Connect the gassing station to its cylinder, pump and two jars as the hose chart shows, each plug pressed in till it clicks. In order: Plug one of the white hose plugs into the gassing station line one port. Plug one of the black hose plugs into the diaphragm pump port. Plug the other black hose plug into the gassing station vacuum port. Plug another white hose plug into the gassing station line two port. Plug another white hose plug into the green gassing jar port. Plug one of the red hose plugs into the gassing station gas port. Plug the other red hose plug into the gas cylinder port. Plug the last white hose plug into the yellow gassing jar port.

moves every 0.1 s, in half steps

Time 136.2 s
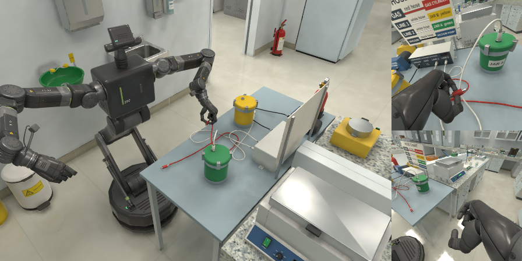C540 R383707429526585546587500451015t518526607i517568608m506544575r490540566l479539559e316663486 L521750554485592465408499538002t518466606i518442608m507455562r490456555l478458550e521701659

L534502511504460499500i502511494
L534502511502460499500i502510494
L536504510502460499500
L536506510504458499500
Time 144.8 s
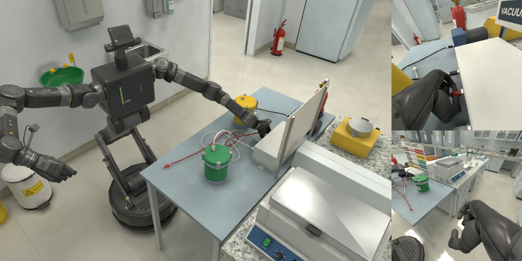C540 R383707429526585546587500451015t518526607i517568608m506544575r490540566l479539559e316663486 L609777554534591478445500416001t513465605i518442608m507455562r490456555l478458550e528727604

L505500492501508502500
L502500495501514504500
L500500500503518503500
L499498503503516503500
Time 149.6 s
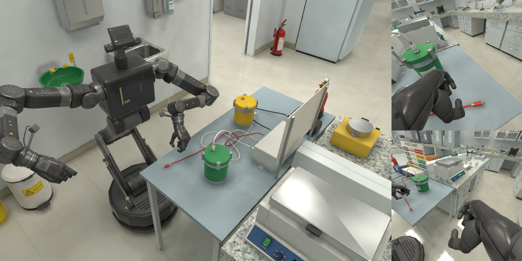C540 R383707429526585546587500451015t518526607i517568608m506544575r490540566l479539559e316663486 L476761510468591474436500577015t517474607i517432607m507457575r490460566l479461559e524735604

L456570484498528501500
L471560490498522501500
L485548495498514501500
L496532500500508500500
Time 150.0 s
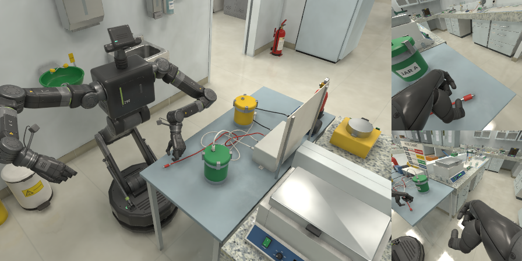C540 R383707429526585546587500451015t518526607i517568608m506544575r490540566l479539559e316663486 L470772508464591478447500585015t517474607i517432607m507457575r490460566l479461559e521740604

hold
L501504502
hold
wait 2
L495508498
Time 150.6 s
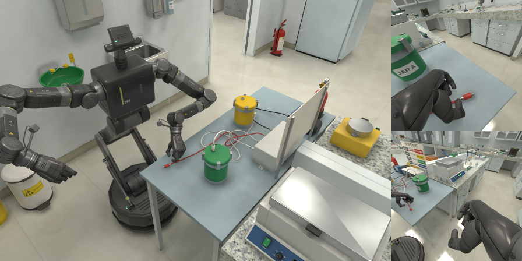C540 R383707429526585546587500451015t518526607i517568608m506544575r490540566l479539559e316663486 L470774508464591478448500585015t517474607i517432607m507457575r490460566l479461559e521741605

L486520492
L481532488e486516486
L481536488498500501500e485518488
L486536490
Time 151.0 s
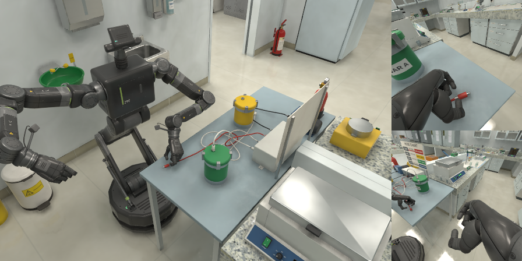C540 R383707429526585546587500451015t518526607i517568608m506544575r490540566l479539559e316663486 L467779506464591478448500586015t517474607i517432607m507457575r490460566l479461559e518744602

L490532495
L495524498
L498518501t501497500i500502501
L500512500t500495500i500504501
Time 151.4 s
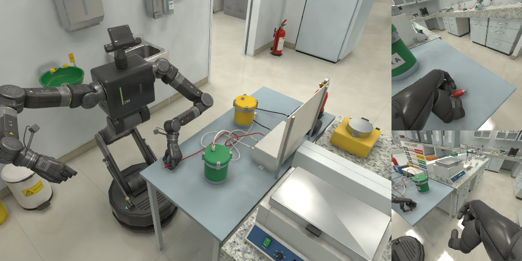C540 R383707429526585546587500451015t518526607i517568608m506544575r490540566l479539559e316663486 L465785505464591478448500586014t517474607i517433608m507457575r490460566l479461559e516747602

L500506500i500505500
Lt500497500i501505500
Li501505500
L503504501t500498500i501505500
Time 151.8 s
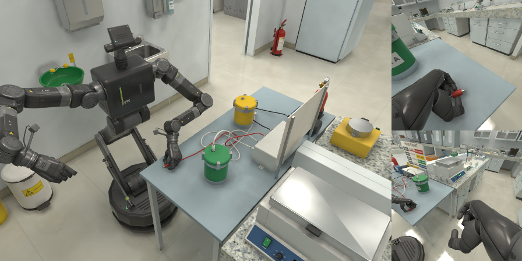C540 R383707429526585546587500451015t518526607i517568608m506544575r490540566l479539559e316663486 L465785505464591478448500586006t518469606i518439608m507457574r490460566l479461559e515747602

Lt499498500i500505500
Lt500497500i500503500
Lt500494497i501507496m500500499r500500499l500500499
Lt501485492i503514491m500500497r500500497l500500498
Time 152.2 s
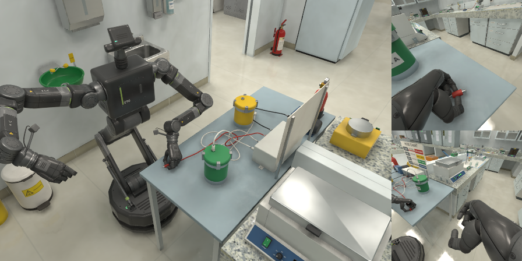C540 R383707429526585546587500451015t518526607i517568608m506544575r490540566l479539559e316663486 L465785505464591478448501586003t518468606i518442608m507457574r490460566l479461559e515747602

Lt502480488i504519486l501500497
Li504518488m500500497r500500497
Lt502480489i504519488m500500497r500500497l501499497
Lm500500497
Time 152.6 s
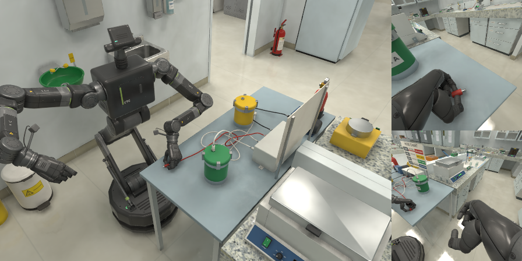C540 R383707429526585546587500451015t518526607i517568608m506544575r490540566l479539559e316663486 L465786505464591478448500586001t518466605i519443607m507456570r491460562l479461556e515747602

L505488502m500500497r500500497l500500498
L509466507m500500497r500500497l500500498
L521440516t502482490i504518489m500500497l500500498
L537424531t502486493i503515492m500500497r499499497l500499498e538452522
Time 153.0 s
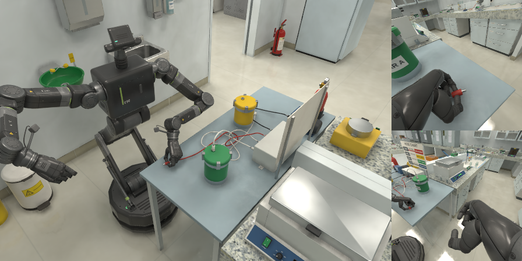C540 R383707429526585546587500451015t518526607i517568608m506544575r490540566l479539559e316663486 L466780506464591478448500586001t518466606i519443607m507456566r491460559l479460553e518745603

L557422545501498502500t501491495i502511495m500500497l500499498
L571430555503494501500
L581442564504488500500t502488493i503513492m500499498r500499499l500499499
L584452567505486502500t502486492i503515490
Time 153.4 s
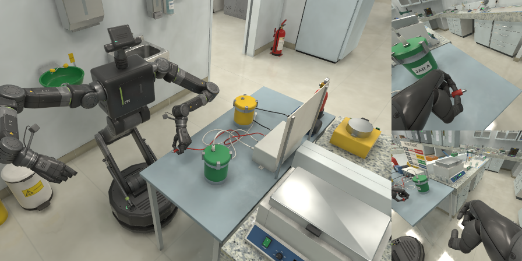C540 R383707429526585546587500451015t518526607i517568608m506544575r490540566l479539559e316663486 L480766517465591477444499583001t518466606i518443608m507456563r490459557l479459551e526733615

L584462567508480504500t502484491i504517489r500498499l500499500
L583470563510472503500t502482489i504518488e514442574
L574478556510466505500t502484491i503517490
L567484548511464507500t502488494i503513493m500499499r500499499l500499499
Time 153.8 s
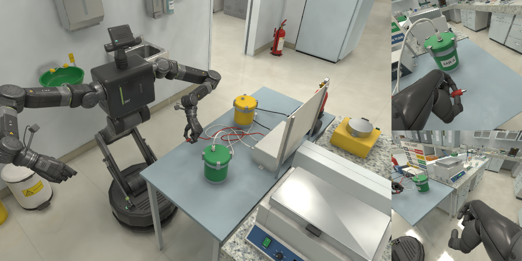C540 R383707429526585546587500451015t518526607i517568608m506544575r490540566l479539559e316663486 L496759529467591476431493572001t517466606i519443608m507455562r490457556l478458551e529722630

L560490542511462507500t502492496i502510495
L556492537511462507500
L556492535511462507500t501491495m500500501l500501500
L555492533510462509500
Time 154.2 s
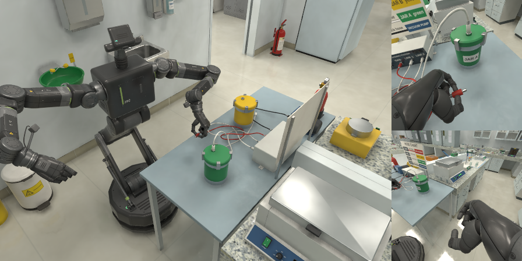C540 R383707429526585546587500451015t518526607i517568608m506544575r490540566l479539559e316663486 L507758537469591474415485550002t518466606i519443608m507454562r490457555l478458550e529717637

L556494530510462509500
L557494528510462509500
L559492527508462510500
L560492525506462511500
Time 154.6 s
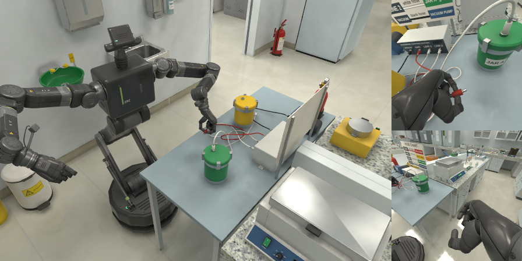C540 R383707429526585546587500451015t518526607i517568608m506544575r490540566l479539559e316663486 L519756543469591471406476524002t518466606i519443608m507455563r490457555l478458550e528714640

L561492522506462511500
L558492519507462512500
L555492516507462512500
L554494512504462511500e505492496
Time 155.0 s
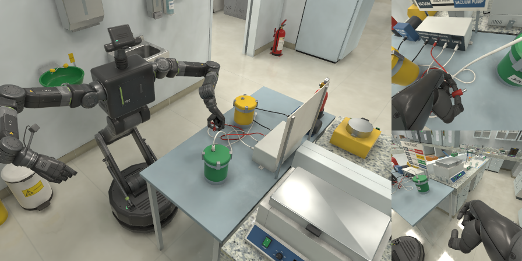C540 R383707429526585546587500451015t518526607i517568608m506544575r490540566l479539559e316663486 L530755547470589467405468498002t518466606i519443608m507455563r490457555l478458550e529713641

L553494510504462511500
L553494510502460512500
L551492507500460513500
L549494505500462513500
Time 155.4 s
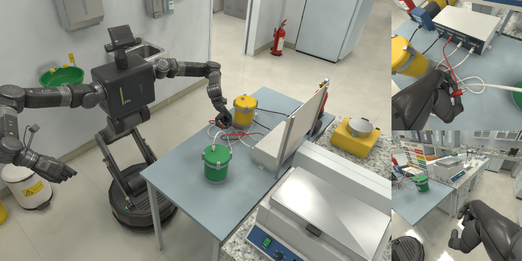C540 R383707429526585546587500451015t518526607i517568608m506544575r490540566l479539559e316663486 L541754548473588460413460472002t518466606i519443608m507455563r490457555l478458550e529712639

L551492505500462513500
L550492503499462513500
L551492500498462511500
L551492498498462511500
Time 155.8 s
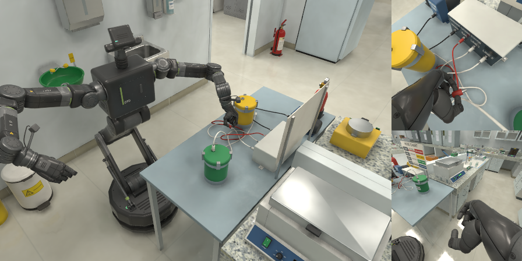C540 R383707429526585546587500451015t518526607i517568608m506544575r490540566l479539559e316663486 L551752548476585453427452451002t518466606i519443608m507455563r490457555l478458550e530713635

L553490493496460512500
L554490491496460512500
L556490486495462510500t502489494i502512493l501500501
L555490482493462511500t502487492i502514491
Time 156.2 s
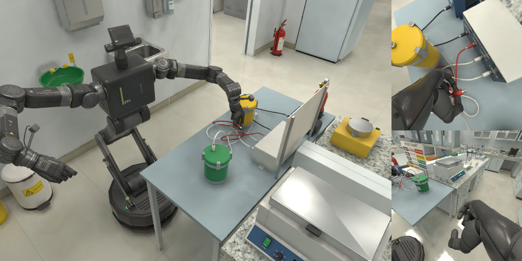C540 R383707429526585546587500451015t518526607i517568608m506544575r490540566l479539559e316663486 L562750546483582445448445435002t518466606i522443608m507455563r490457555l478458550e532714629

L556488473493466509500t502485491i499516489
L560488465496474506500t503483490i497517488e508492442
L558488460497486503500t504481489i502519487
L549488460498494501500t504480488i503520486
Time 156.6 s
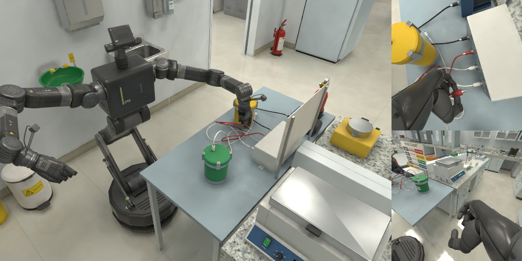C540 R383707429526585546587500451015t518526607i517568608m506544575r490540566l479539559e316663486 L574748539490579439463440429002t517466606i519443607m507455563r490457555l478458551e533713617

L532492471499498498500i504520487
L516494486
Lt503484491i503516490
Lt502488494i502512493m500500499l500499499
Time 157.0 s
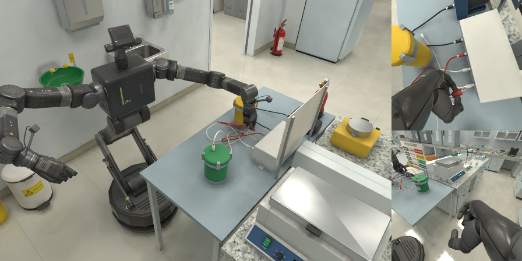C540 R383707429525585546587500451015t518526607i517568608m506544575r490540566l479539559e316663486 L579747535491579439464440428002t518466606i519443608m507455563r490457555l478458551e534712611

Lt502492496i502509495
Li499510494
Li496510494
hold
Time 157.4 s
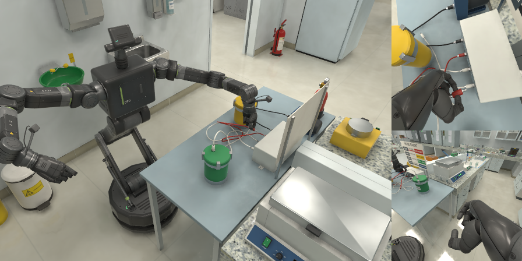C540 R383707429526585546587500451015t518526607i517568608m506544575r490540566l479539559e316663486 L578747535491579439464440428002t519466606i519443608m507455562r490456555l478457550e534712612

Li501510495m500500501l500501501
hold
hold
B500501500
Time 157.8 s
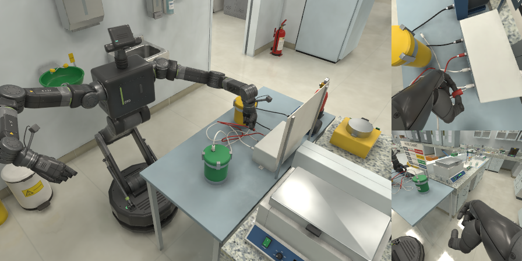C540 R383707429526585546587500451015t518526607i517568608m506544575r490540566l479539559e316663486 L578747535491579439464440428002t519466606i518443608m507455562r490456555l478458551e534712612

B499506498
B497513496
B495521494
B493527493
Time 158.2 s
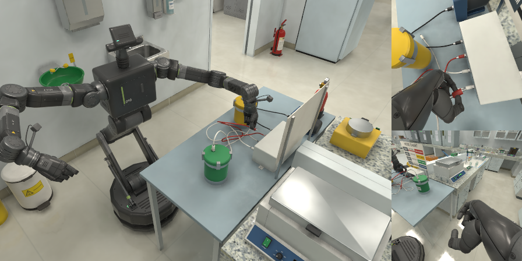C540 R384707432526585546587500450015t518526607i517568608m506544575r490540566l479539559e318663491 L580747537490579439463441429002t519466606i518443608m507455563r490456555l478458551e537712614

B492534492
B491540490
B489546488
B488551486
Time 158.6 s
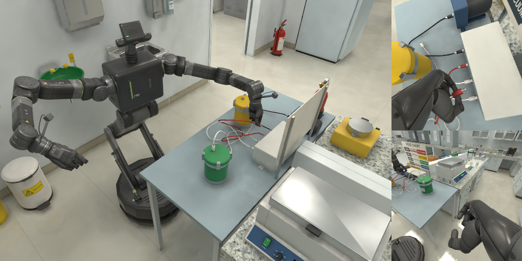C540 R390707446527585545585500448015t518526607i517568608m506544575r490540566l479539559e325663506 L589747545489579440461440430002t519466606i518443608m507455563r490456555l478458551e547712624

B487556485
B487562483
B485565483
B485568482
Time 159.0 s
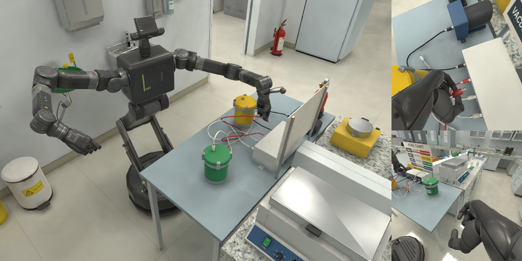C540 R399707468529585544583500444015t518526607i517568608m506544575r490540566l479539559e337663530 L602747557486579440458440432002t520466606i518443608m507455563r490456555l478458551e564712637

B484571481
B484574480
B483575480
B483576480
